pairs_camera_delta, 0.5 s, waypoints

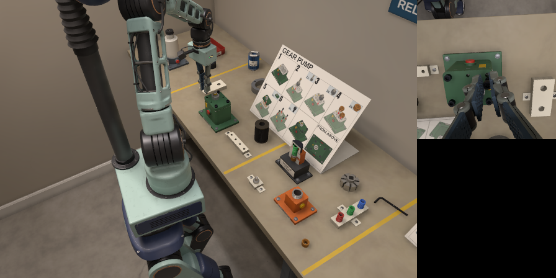R -14 -209 1322, 5 71 71, -66 -50 56, 12. Base. Camera 1805, -6 -70 -71

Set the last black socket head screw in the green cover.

position x=+1 y=+6 z=+5 rotation rx=+0.2 ry=+0.1 rz=+0.1 grip=-12 | base forward=+0 left=+0 turn_left=+0.0
